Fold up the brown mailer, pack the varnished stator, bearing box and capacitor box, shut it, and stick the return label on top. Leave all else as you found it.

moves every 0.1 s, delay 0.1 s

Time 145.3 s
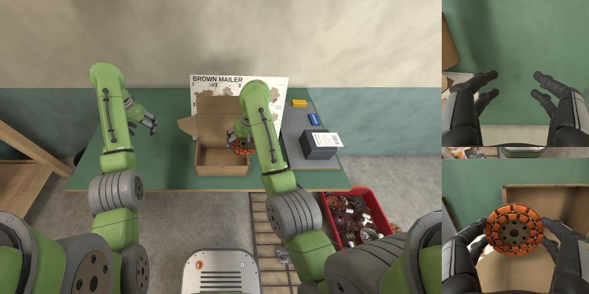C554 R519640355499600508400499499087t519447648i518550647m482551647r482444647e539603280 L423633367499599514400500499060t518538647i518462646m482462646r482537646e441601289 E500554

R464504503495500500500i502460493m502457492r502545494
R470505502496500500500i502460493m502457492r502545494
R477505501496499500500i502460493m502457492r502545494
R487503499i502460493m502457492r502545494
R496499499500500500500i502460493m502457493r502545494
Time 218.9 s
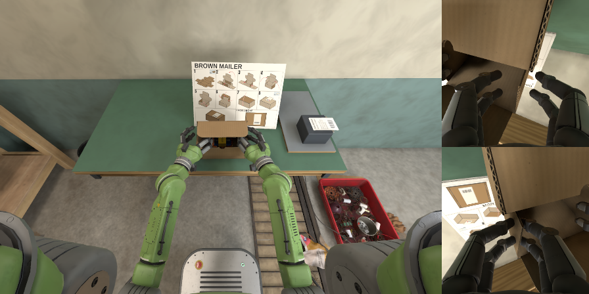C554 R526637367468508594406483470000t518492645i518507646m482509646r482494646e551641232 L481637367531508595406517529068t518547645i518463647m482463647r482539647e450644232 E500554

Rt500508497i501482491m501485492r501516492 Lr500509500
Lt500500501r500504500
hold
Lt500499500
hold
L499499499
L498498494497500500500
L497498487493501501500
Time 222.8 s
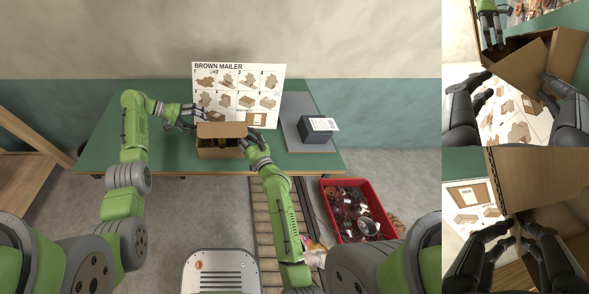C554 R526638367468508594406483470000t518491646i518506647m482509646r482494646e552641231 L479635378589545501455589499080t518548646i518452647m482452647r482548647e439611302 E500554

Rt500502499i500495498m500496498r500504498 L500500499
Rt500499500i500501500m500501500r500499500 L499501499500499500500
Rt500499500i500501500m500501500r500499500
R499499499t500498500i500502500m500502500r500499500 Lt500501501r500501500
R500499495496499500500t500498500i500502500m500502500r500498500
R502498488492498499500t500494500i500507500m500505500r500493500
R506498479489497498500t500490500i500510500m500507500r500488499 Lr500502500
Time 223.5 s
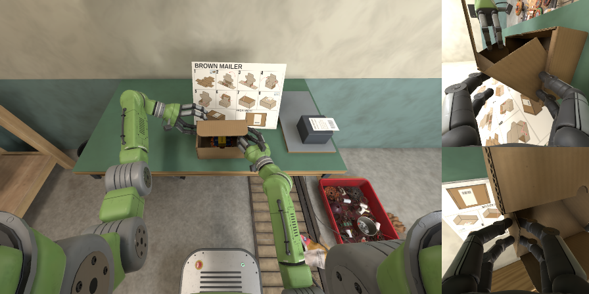C554 R526638365467513593407482469008t518486646i518510647m482513646r482489647e551640230 L479635378589545502455589498080t519547647i518452647m482452647r482547647e439611302 E500554

R508497474488497498500t500491500r500491500
R513496479487501496500m500504500r500495500
R519495490487506492500t500501500 Lt500502499i500501499
R532492502486512487500t500503500 Lr500502500
R541489509486516485500e500498528
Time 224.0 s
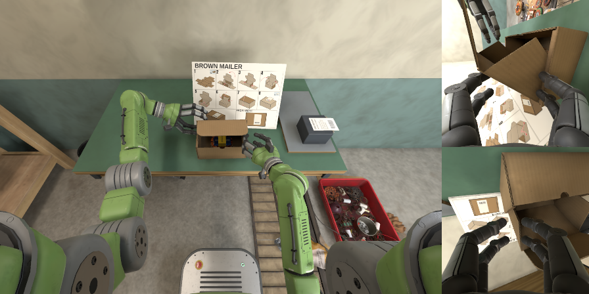C554 R535636358475537589403486478023t518480646i518519647m482519646r482481646e551636228 L479635379589545502455589498080t518547647i518452646m482452647r482547647e439611302 E500554

R534483510488515486500 Lt500502500
R520476508490512489500 Lr500503500
R507463506492506493500
R501452505494502497500 Lt500502500
R498449503494499499500 Li500501501
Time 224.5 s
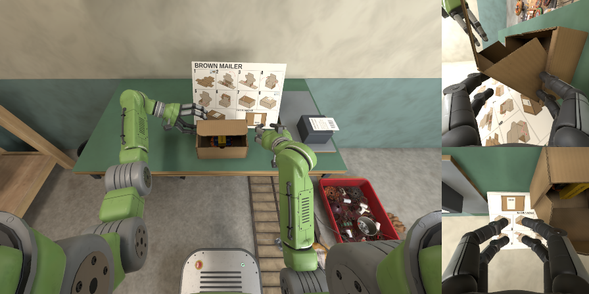C554 R545622361496554584400500495022t518481646i518519647m482519646r482481646e551632246 L479634378589545502455589498080t518548647i518452646m482452647r482547647e439611302 E500554

R496455501494498499500
R488470499495495499500
R476487495495493500500 Lr500503500
R456496490495491500500
R438498485495490499500
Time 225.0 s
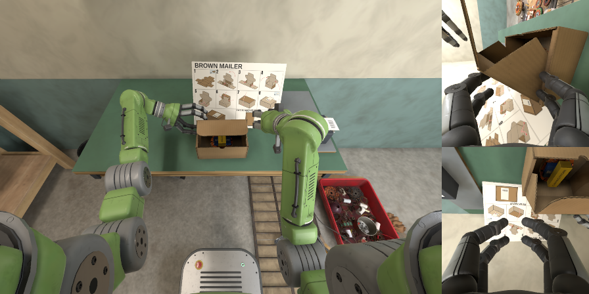C554 R534609360489561578401500486022t518481646i518519647m482519646r482481646e549625257 L479634378589545502455589498080t519548647i518452647m482452647r482548647e439611302 E500554

R431499483495489499500 Lt500502500
R436499485496489500500 L500501499i500502500r500504500
R456501489497491500500
R478505494498493500500
R493513497500496501500
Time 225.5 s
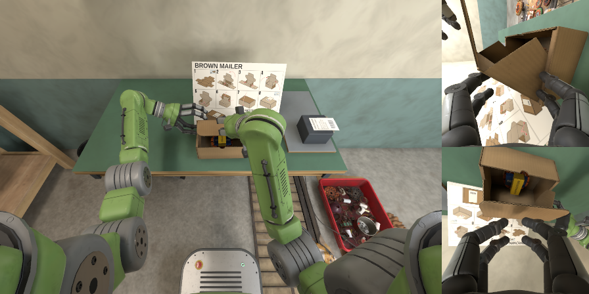C554 R508610354479566572404501471022t518481646i518519647m482519646r482481646e544622259 L479634378589545502455589498080t519548647i518452647m482452647r482547647e440611302 E500554

R499520499502498501500 Lt500503500
R501522500504498501500 Lr500504499
R501520500505497502500
R501517501506496503500
R501515502508495503500 Lt499503500r500504500
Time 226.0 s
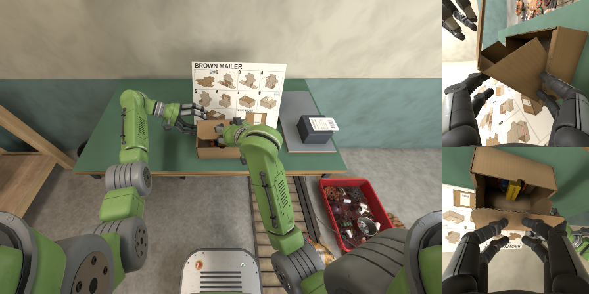C554 R508619354473561575406500466021t518481646i518519647m482519646r482481646e548629251 L479634379589545502455589498080t519548647i518452647m482452647r482548646e439611302 E500554

R501513502509494503500
R502512501509494504500
R502512502508494504500 Lt500503500
R502512503508494504500t500499501 Li500501500
R501511504509493504500 Li500499500
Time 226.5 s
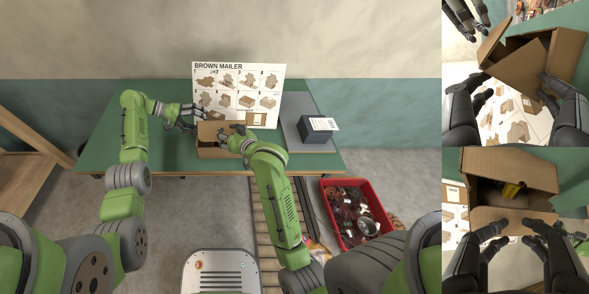C554 R508625356462548579410500457021t518482646i518519647m482519646r482481646e551634243 L479634379589545502455589499079t518548647i518453647m482452647r482548646e439611302 E500554

R501511505509493505500
R501511506508494505500 L501501499500500504500
R502510507508494505500 L502501499500500508500
R502509508508494505500 L505502499500500513500
R502508508508494505500t501498501 L508503499499500517500t501503500r500504500
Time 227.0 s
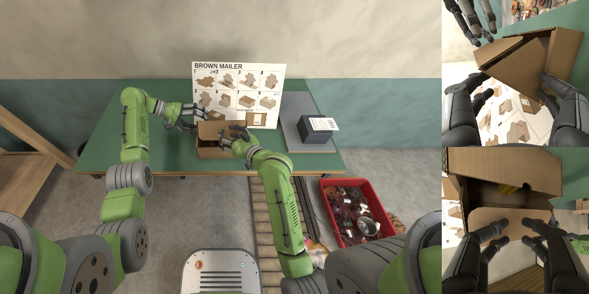C554 R508630359450533580415500447020t518482646i518519647m482519646r482481646e552637238 L480635379585553502447585498080t518547647i518452647m482452647r482548646e441610302 E500554

R501508504506496504500 L510504499499500520500
R501509499504499503500 L510505499499500521500
R501510495503500502500t500497501 L509506499500500520500t500504500i500502500
R500510494503500502500 L508506499500500519500i500503500
R500509495503500502500 L507506499500500518500r500503500
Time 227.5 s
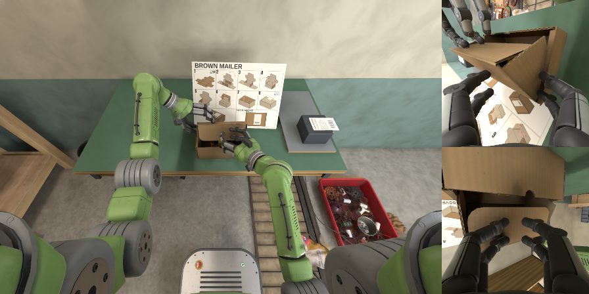C554 R509634358446524581417500444020t519483647i518519647m482519646r482481646e552639234 L483637379562578502422562497082t519547647i518450646m482452647r482548647e449607303 E500554

R500507496503500502500t500496501 L506506499499500517500i500504500
R500505495503500502500t500496501 L506507499499500515500
R500504495t500495501 L505507499500500514500t500502500m500501500r500501500
R500503496502500501500r500498501 L504506498500501512500t500494500i500509501m500507500r500493500
R500502497502500501500 L503505498500501509500t500497500i500504501m500500499r500500501
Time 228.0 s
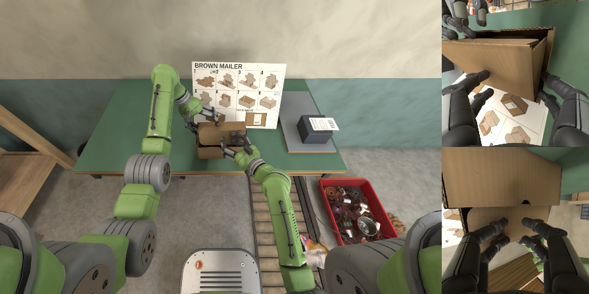C554 R509637356446519582417500445022t519481647i518519647m482519646r482482646e552640230 L485639379542591501409542497085t519549647i518449646m482454647r482548647e455604305 E500554

R500500499t499497500 Lm500498500r500501500
Li500504501
Li500505501
Rr500497501
R500498500 Li500506502
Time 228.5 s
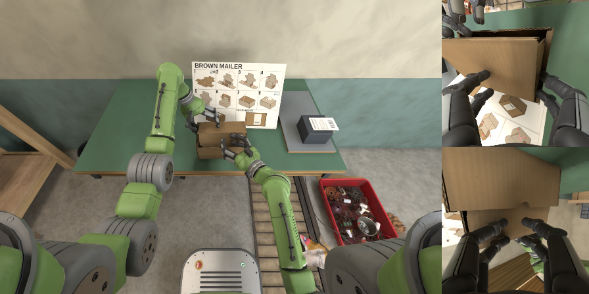C554 R509638355446518582417500445022t518480646i518519647m482519646r482482646e553640229 L485639379539592501408539497082t519548647i518449646m482452647r482548647e456604305 E500554

R502496496t500498501 L501503499500500502500
R504495491r500497501 L501504499500500503500i500507502
R507493491499501500500 L502504499500500505500i500507501
R510492493496505499500t500500501r500501500 L502504498500500507500i500507500
R518489497491512496500t500502500 L503505498500500510500
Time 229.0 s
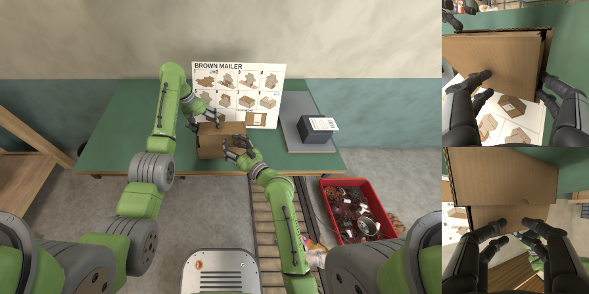C554 R512635352448520583415499447024t518479647i518519647m482519646r482480647e553638225 L486640379534594501406534497080t519548647i518452647m482452647r482547646e457603305 E500554

R527486500486518494500 L503506499500500511500
R537482502484522494500 L503507499500500512500
R543482504483523494500 L503507499500500512500
R542485505482522494500 L503507499500500511500i500503500
R538488506482520494500 L502506499499500511500i500502500
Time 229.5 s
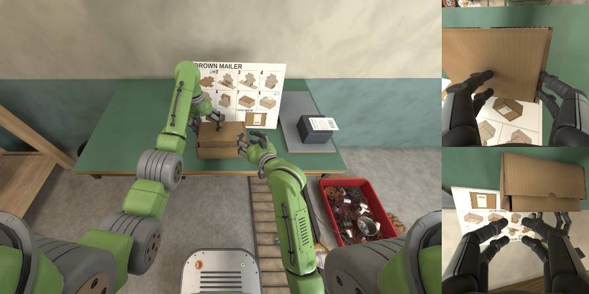C554 R530629354481547586402498479022t518481647i518519647m482519646r482481647e552633231 L487642379516599501401516497077t519548647i518455647m482452647r482547646e463602306 E500554

R532490507482514496500 L502506499499500510500i500501500r500503501
R529492509481507497500 L501507499500500510500i500499500
R526493511481503498500 L501507499500500510500
R523494513481503498500 L500507499500500510500i500498500r500504500
R521495516481503498500 L500506499499500508500i500498500r500505500
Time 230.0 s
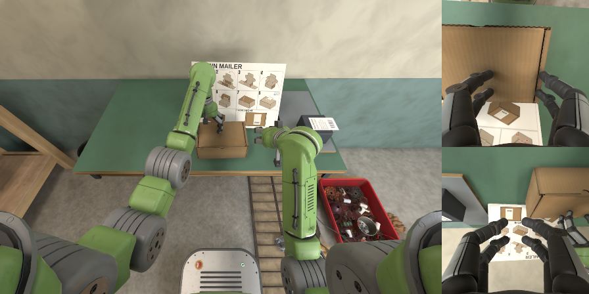C554 R546626358495573568400499493022t518481647i518519647m482519646r482481647e550625252 L487644379498600500400498497077t519548647i518455647m482452646r482548647e468601307 E500554

R518495517482503498500 L500505499499500506500i500498500r500502500
R514496514485502499500 Li500498500r500499500
R509498510489502499500 Lm500501501
R505499505494501499500
R501499502 L499506498499499502500
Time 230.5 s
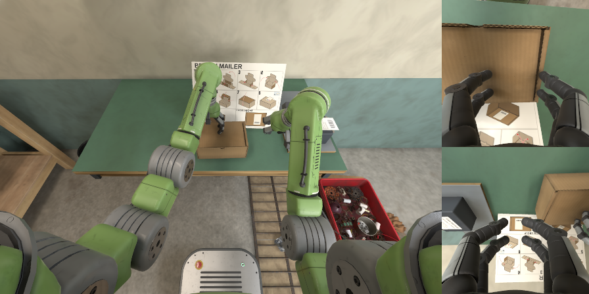C554 R552625364499587550400500497022t518481647i518519647m482519646r482481647e551614269 L487644379495600501400495498079t519548647i518453647m482452646r482549647e470601307 E500554

hold
Lm500501502
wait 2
R499500501 Lm500500502
R499501502
hold
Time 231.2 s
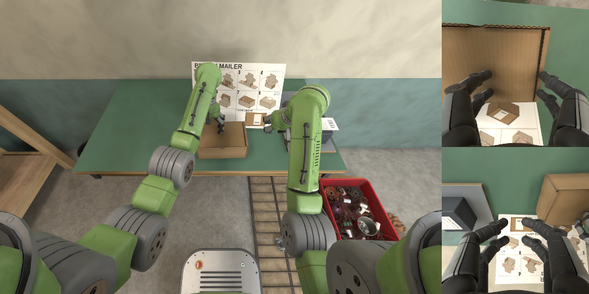C554 R552625364499587550400500497022t518481647i518519647m482519646r482481647e551614269 L487644379495600501400495497079t519548647i518452647m482452646r482549647e470601307 E500554

L498507499
hold
hold
R517500503500505506500t500498500i500502500m500502500r500498500 L499491499t500496500i500504500m500504501r500496500
R535501505500510513500e514500505 L499477499t500491500i500510500m500510500r500491500
R547501506500513516500 L500467500500503502500t500489500i500512500m500510499r500489500
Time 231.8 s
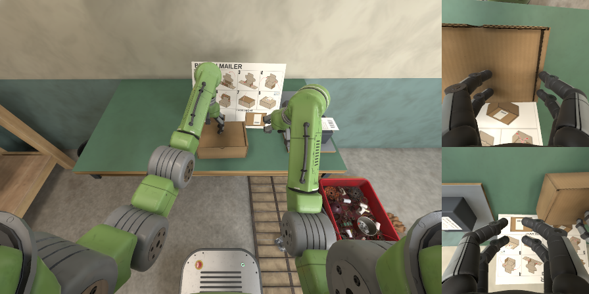C554 R554625365497587550400498499023t518480647i518519647m482519646r482480647e552614270 L487643379494600500400494497078t519547647i518453647m482452647r482548647e470600307 E500554

R550501504501514516500 L500469498500507502500t500490500i500512500m500511499r500488500e501473501
R552501503501514516500e522496508 L497474496500516502500t500489500i500512500m500512500r500488500e500477499
R555501504501515517500 L493476496501525501500t500488500i500512500m500512500r500488500
R559504506501516518500 L487483496501530501500t500488500i500512500m500512500r500487500
R563502508501517519500 L483481498502531502500t500496499i500505499m500505499r500494499
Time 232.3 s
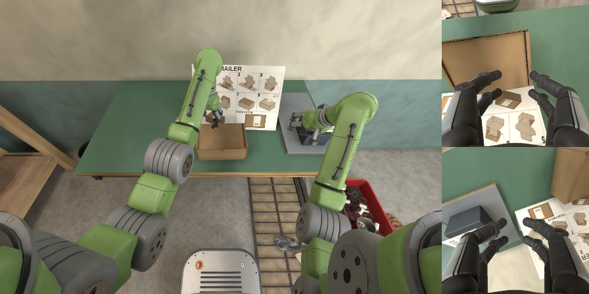C554 R579629368484584552408469522026t518479647i518520647m482521647r482479647e563615273 L486632378492600502402492518042t519529647i518471647m482470647r482531647e470593306 E500554

R566502508501518520500 L479483497501531502500t500488496i500517495m500517495r500483495
R566502507501518521500 L476483495501531502500t500498500i500502500m500504500r500497500
R562502506501517519500 L471485494501530502500t500493499i500509498m500509498r500490498
R557501506501516517500 L467487494501530502500t500503502i500495502m500496502r500504502
R552501506501515516500 L462488494501530501500
